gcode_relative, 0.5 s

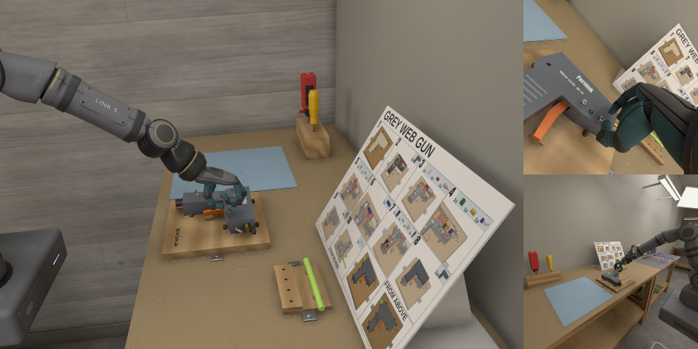R 563 104 63, 9 0 -100, 100 1 9, 6, tips 15 26 90, 15 53 91, 6 36 62. Base. Camera 579 -752 535, 6 91 -42, 99 -10 -6

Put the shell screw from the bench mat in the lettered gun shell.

G91 G1 X-2.3 Y-0.9 Z3.0 A0.5 B-0.4 C0.2 S6.6
